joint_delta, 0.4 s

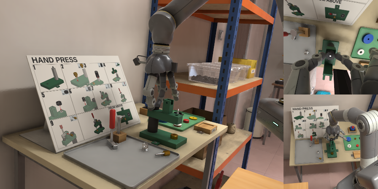R joints 13 17 3 117 -15 53 93, 512 -80 127, 0 0 -100, -44 -90 0, 27, tips 0 -28 175, 30 117 163, 0 23 178, -30 118 163. Torso joints 705. Camera 508 816 343, 6 -98 -21, -99 -8 9

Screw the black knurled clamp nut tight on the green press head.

R445500440500523501940485t500501500i500499501m500500500r500499501 T501
